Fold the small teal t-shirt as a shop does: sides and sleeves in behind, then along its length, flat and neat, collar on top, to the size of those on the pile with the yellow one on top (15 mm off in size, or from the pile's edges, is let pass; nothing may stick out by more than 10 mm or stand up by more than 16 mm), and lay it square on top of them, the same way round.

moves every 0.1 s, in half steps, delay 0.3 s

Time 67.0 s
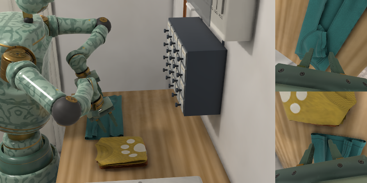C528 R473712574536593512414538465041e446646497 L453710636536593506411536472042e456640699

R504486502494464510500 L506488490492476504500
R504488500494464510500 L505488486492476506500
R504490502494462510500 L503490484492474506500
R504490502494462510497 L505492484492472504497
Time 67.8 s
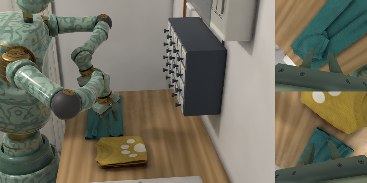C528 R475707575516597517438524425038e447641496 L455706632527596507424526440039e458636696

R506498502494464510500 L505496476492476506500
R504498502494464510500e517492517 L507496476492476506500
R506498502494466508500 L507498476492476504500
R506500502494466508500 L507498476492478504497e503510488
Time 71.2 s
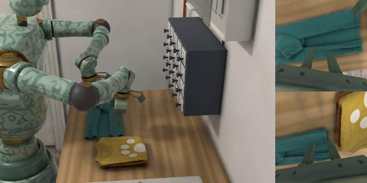C528 R480708576485599504508506400035e459640508 L456705604514599501465506406036e457636673

R509500526 B494487500
R507500524 B495488500
R507498522 B495490500
R507498520e507492520 B496491500
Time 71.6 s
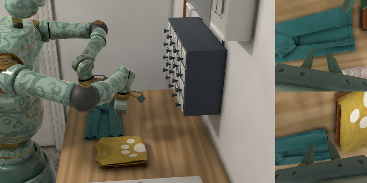C528 R480708576485599504508506400035e459640507 L453705598514599501465506406036e454636667

R505500514 B497493500
R502498510 B498495500
hold
R500498504
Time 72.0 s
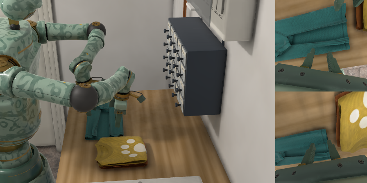C528 R480708576485599504508506400035e459640507 L451705593514599501465506406036e452636661

hold
hold
hold
R500502500 L499500486500496500500
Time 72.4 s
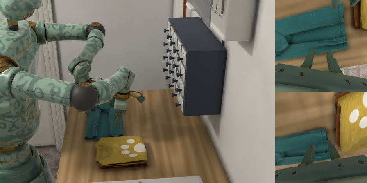C528 R480708576485599505508506400035e459640507 L451705592514599501465506406036e452636661

R500506498 L499500474500490500500
R500508496502500500500 L498502464502486498500
R500508496 L500504460502484498500
R500510498502500500500 L500508458502482498500
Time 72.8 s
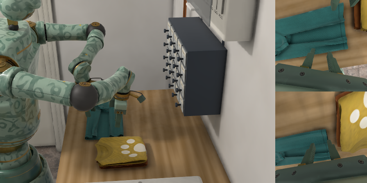C528 R480708576485599505508506400035e459640508 L451705591514599502466506406036e452636660

R500512498502500500500 L498510460502480500500
R500512496502500500500 L498512462502480500500
R502510496502500500500 L500514464500480498500
R502512498502500500500 L501518470500480498500
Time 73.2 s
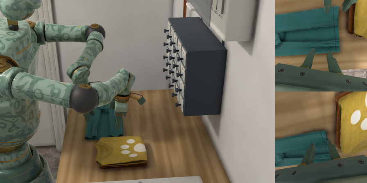C528 R480710575485599506508507401035e459642507 L451706583514599505477508403036e453635649

R500512498504500500503 L499520474502480498503
R500510496 L499522478502482498500
R500508496 L499520482500484498500
R500508498 L499518488500486498500
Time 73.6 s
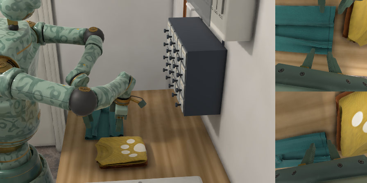C528 R480713575485599507508508401035e458644506 L451709575514599508492509401036e453636640

R500508500502500500500 L500516494500488500500
L500510496500492500500
hold
hold
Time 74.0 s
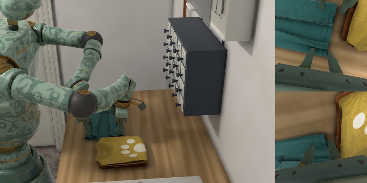C528 R481715574485599509508510401038e458645505 L451714572514598511505510401039e451638634

hold
R498504500 L498502500
R498508500 L498508498
R498512500 L500512498
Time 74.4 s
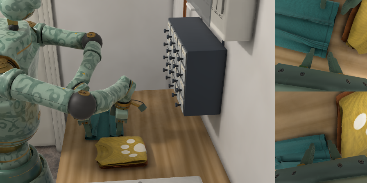C528 R481716574485598510508511401038e457646505 L451716571513598511508510401039e451638633

R500512500 L500514498
R500514500 L498516498
R498516500 L498516498
R498516500 L500514498
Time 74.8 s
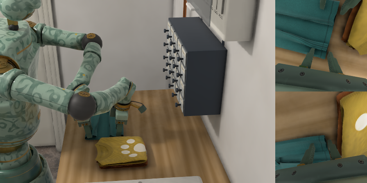C528 R481718574485598510508511401038e457647505 L451718571513598511508510401039e451640632

R500514500 L500514498
R500512500 L498512498
R498510500 L498510498e498516500
R498508500
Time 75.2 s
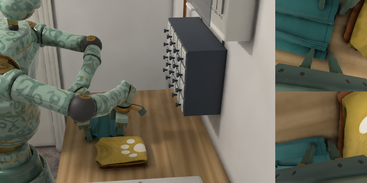C528 R481721574485598510508511401038e457650506 L452721570513598512508511401039e450642631

hold
hold
hold
hold
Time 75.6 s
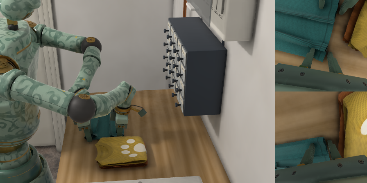C528 R481722574486599509508510401039e457650506 L451722570514598511508510401038e450644632

R498508502 L498508502
R498508504502500500496 L498508504500502502496
R498508506 L498508506
R498506510502500502494 L498508508502500500491
R497506512 L498508510
R498506510502500500494 L499508512502500502486
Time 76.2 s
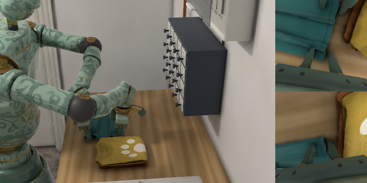C528 R481722574486599508508510401036e457650506 L452722570513599510508509401039e451644632

R498506510 L497508514
R498506508500500500496 L499506512504500500494
R496506508 L498506510
R496506506500500502496 L500506508502500500496
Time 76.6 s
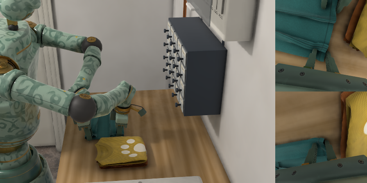C528 R481722576486599509507510401024e457650507 L451722571513599510508509401026e451644633

R498506506 L500506510
R498506506500500502495 L500506510500500502495
R498506506 L498506510
R498508504 L498506508
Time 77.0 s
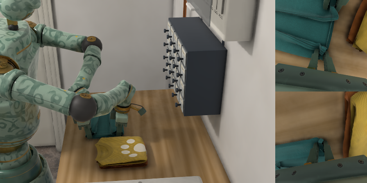C528 R481722577486599510507511401016e457650508 L451722573514598512508510401016e451643634

R498508504500500500494 L500506506500500500494
R498508502498500500494 L500506504500500500494
hold
hold
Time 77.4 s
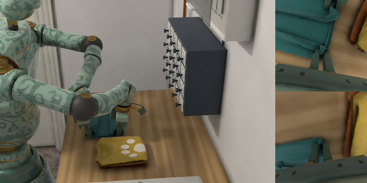C528 R480722578485598510507511401005e458650509 L451722574513598512508511401005e451643635

R500508500500500500500
R500508500500500500490 L500508504500500500490
hold
hold
hold
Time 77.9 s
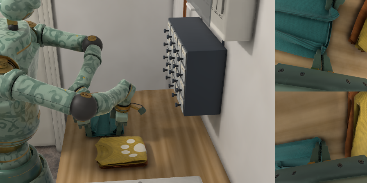C528 R480722578485598509508511401005e458650509 L451722574513598511508510401004e451643635

hold
R500494500498500500500 L500494502
R500480502496500500500 L500480502498500500500
R500466504 L498468504496500500500
R498458508496500498500 L496462508494500500500
R499456512494500498500 L497456512494500500500
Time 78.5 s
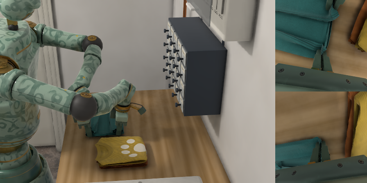C528 R480721578485599509507510401004e458650509 L451721574513598511508510401003e451643635

R499454516492498500500 L499452516494500500500
R499450520492498500500 L497450520494500500500
R497448524492500500500 L497450522494500500500
R497450528492500498500 L497452528492500500500
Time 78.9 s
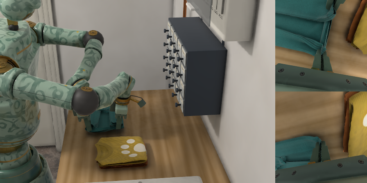C528 R480713580486599506507507401004e459645511 L451713576514599507508506401003e452637640

R497452532492500498500 L497454532492500500500
R498456536492500500500 L496456536492500500500e496480554
R498458538494500500500 L496460536494500500500
R496462540494500498500 L496464540494500500500
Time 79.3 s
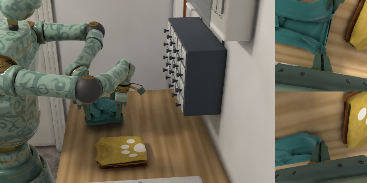C528 R480702586487599499508500400004e462635520 L451702581514599501508500400003e453628651

R496464542492500498500 L494466542492500500500
R496468544492500498500 L494470544492500500500
R496472548492500498500 L496472546492500500500
R496476546494500498500e493478562 L496476546494500500500
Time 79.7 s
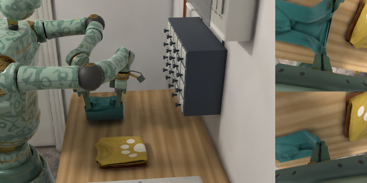C528 R479694593486599495508496400004e462630527 L450694588514599497508496400003e452625660

R496480544494500500500e489480559 L496480544494500500500
R496484544494500500500 L496486542494500500500
R498488542494498498500 L496488540494500498500
R498492536494498498500 L496492536494500500500
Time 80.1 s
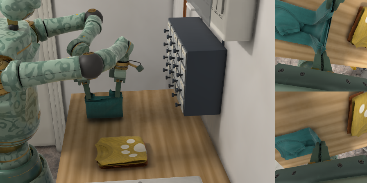C528 R479688602487599489507490401004e461625540 L449688598515599491508490401003e449623674

R497494530496500498500 L495494530496500500500
R497496518 L497496516498500500500
L498498504
hold
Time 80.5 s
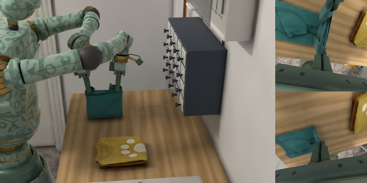C528 R478686611487598484508485401004e458624552 L449686607515598487508485401003e444623685

hold
hold
hold
hold
